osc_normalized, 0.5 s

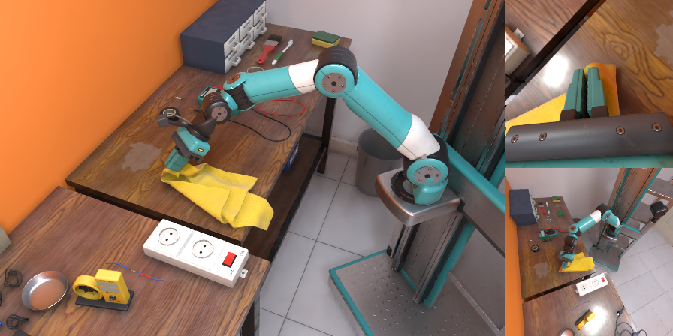R 839 -342 834, 70 10 -70, 14 -99 0, 4. Camera 950 509 1632, -26 -67 -70, -93 37 -1

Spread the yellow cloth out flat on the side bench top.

[0.376, -0.190, -0.235, 0.009, -0.011, 0.134, 0.96]
